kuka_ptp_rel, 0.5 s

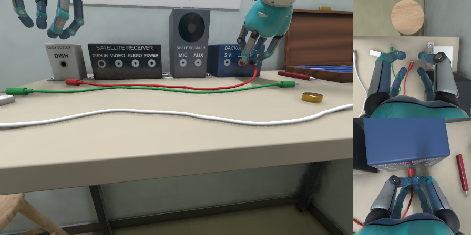R joints 124 62 -111 110 -106 56 38, 587 -206 52, 58 -2 -82, -60 -69 -41, 0, tips 0 -5 120, 5 0 121, 0 8 123, -10 0 123. L joints 139 39 -126 80 -56 89 97, 531 222 111, -4 45 -89, 64 70 32, 38, tips 0 26 123, 26 0 123, 0 -26 123, -26 0 123. Torso joints 211. Base. Head -3 23. Camera 173 -5 71, 92 -5 -39, -5 -100 0

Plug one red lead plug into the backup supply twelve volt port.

R: PTP_REL {A1 -0.68, A2 -0.82, A3 0.25, A4 -2.27, A5 -0.09, A6 -0.56, A7 -1.11}
R: SET_thumb({thumb_x 0.0, thumb_y 6.8, thumb_z -6.7})
R: SET_index({index_x -7.6, index_y 0.0, index_z -11.7})
R: SET_middle({middle_x 0.0, middle_y -7.5, middle_z -13.0})
R: SET_ring({ring_x 8.0, ring_y 0.0, ring_z -12.6})
L: PTP_REL {A1 -0.08, A2 -0.06, A3 0.00, A4 -0.14, A5 0.00, A6 0.02, A7 -0.07}
L: GRIP(38.1)
